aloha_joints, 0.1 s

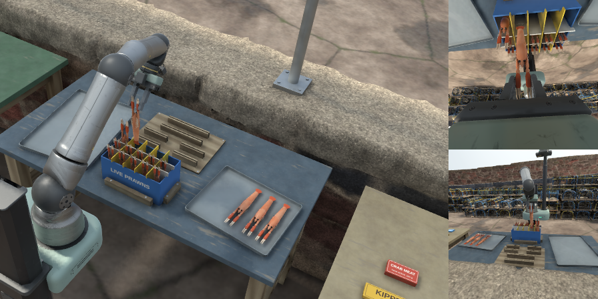R joints 9 40 23 75 -6 104 13, 511 49 322, -61 1 -79, 0 -100 -1, 33. Torso joints 581. Base. Camera -639 -761 1401, 69 27 -67, 45 -88 11
[0.163, 0.694, 0.394, 1.315, -0.103, 1.820, 0.235, 0.30, 0.581, 0.000, 0.000, 0.000]

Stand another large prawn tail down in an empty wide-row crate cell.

[0.171, 0.766, 0.409, 1.333, -0.127, 1.766, 0.246, 0.25, 0.583, 0.000, 0.000, 0.000]
